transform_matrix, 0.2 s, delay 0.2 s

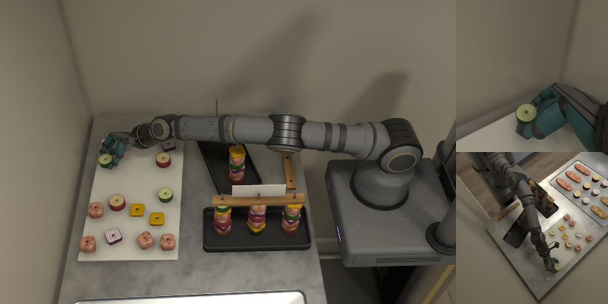R 774 -123 22, 56 39 -73, 57 -82 0, 23, tips 13 14 105, 13 62 106, 5 37 62. Base. Camera 486 774 1055, -3 -66 -75, -100 3 1
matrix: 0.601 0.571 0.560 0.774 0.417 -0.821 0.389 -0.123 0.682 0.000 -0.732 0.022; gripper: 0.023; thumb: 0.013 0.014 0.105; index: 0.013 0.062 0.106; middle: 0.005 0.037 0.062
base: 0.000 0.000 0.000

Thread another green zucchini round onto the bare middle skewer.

matrix: 0.588 0.596 0.547 0.755 0.436 -0.803 0.406 -0.125 0.681 0.000 -0.732 0.072; gripper: 0.005; thumb: 0.014 0.025 0.103; index: 0.014 0.052 0.104; middle: 0.005 0.037 0.058
